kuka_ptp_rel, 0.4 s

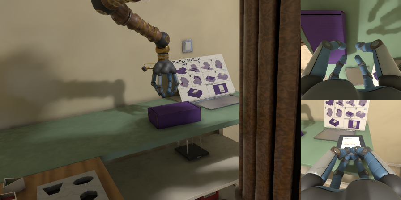R joints 96 76 -142 100 -112 -34 -53, 587 -502 931, 93 31 -21, 9 -72 -69, 2, tips 0 -10 179, 11 1 179, 0 12 179, -11 0 180. L joints 21 92 -116 81 97 -64 -76, 750 72 984, 0 0 -100, 69 72 0, 48, tips 0 34 179, 33 0 179, 0 -33 179, -33 0 179. Torso joints 465. Base. Camera -524 498 1299, 94 -25 -25, -28 -96 -9

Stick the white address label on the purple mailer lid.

R: PTP_REL {A1 2.16, A2 3.22, A3 0.05, A4 4.15, A5 0.63, A6 0.68, A7 -0.05}
R: GRIP(0.0)
R: SET_thumb({thumb_x 0.0, thumb_y -2.1, thumb_z 0.9})
R: SET_index({index_x 3.6, index_y -0.7, index_z 2.1})
R: SET_middle({middle_x -0.9, middle_y 3.9, middle_z 1.9})
R: SET_ring({ring_x -3.1, ring_y -0.8, ring_z 1.9})
L: GRIP(47.9)
